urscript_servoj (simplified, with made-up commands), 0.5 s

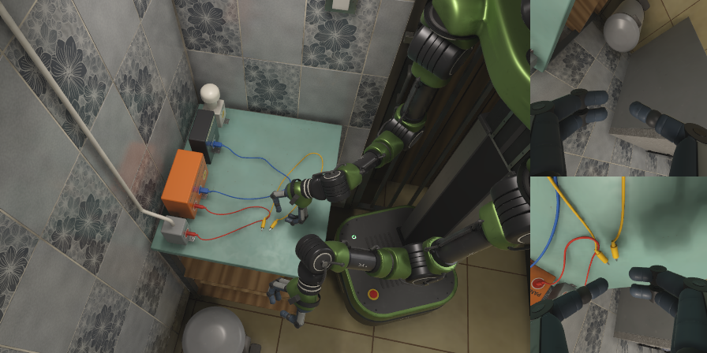R joints -31 -8 115 -47 -72 -92, 513 -72 859, 47 16 -87, -63 74 -21, 24, tips 0 -21 130, 12 20 130, -12 20 130. L joints -9 11 113 -41 -107 -68, 600 224 952, 57 0 -82, -28 94 -20, 24, tips 0 21 130, 12 -20 130, -12 -20 130. Torso joints 609. Base. Camera 656 447 2156, -8 -46 -89, -98 22 -2
right: servoj([-0.5350, -0.1324, 2.0024, -0.8241, -1.2629, -1.6066])
right: rq_move(207)
right: set_thumb([0.000, -0.021, 0.130])
right: set_index([0.012, 0.020, 0.130])
right: set_middle([-0.012, 0.020, 0.130])
left: servoj([-0.1512, 0.1976, 1.9667, -0.7240, -1.8652, -1.1906])
left: rq_move(206)
left: set_thumb([0.000, 0.021, 0.130])
left: set_index([0.012, -0.020, 0.130])
left: set_middle([-0.012, -0.020, 0.130])
set_torso([0.609])
set_base([0.000, 0.000, 0.0000])

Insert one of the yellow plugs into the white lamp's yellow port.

right: servoj([-0.5052, -0.1016, 1.9569, -0.8067, -1.2779, -1.6532])
right: rq_move(206)
right: set_middle([-0.012, 0.021, 0.131])
left: rq_move(205)
left: set_thumb([0.000, 0.022, 0.129])
left: set_index([0.012, -0.020, 0.131])
left: set_middle([-0.012, -0.020, 0.131])
set_base([0.000, 0.000, 0.0003])
